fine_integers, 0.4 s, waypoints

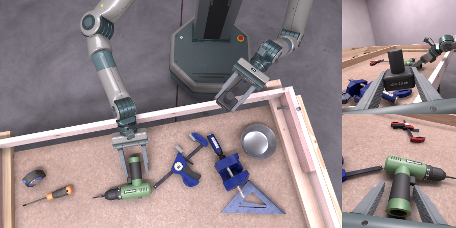R 847 -372 24, 79 14 -60, 20 -98 4, 69. L 607 -47 167, 76 -64 -8, -64 -77 0, 62. Camera 909 -225 1050, -28 -2 -96, -3 100 -1
84707,-37242,2367,-27377,-3082,-13844,6916,60735,-4718,16660,19031,-6910,17484,6183

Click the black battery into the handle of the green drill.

84924,-37349,1838,-27371,-2994,-13585,7607,60866,-4787,16588,19020,-6912,17488,5209
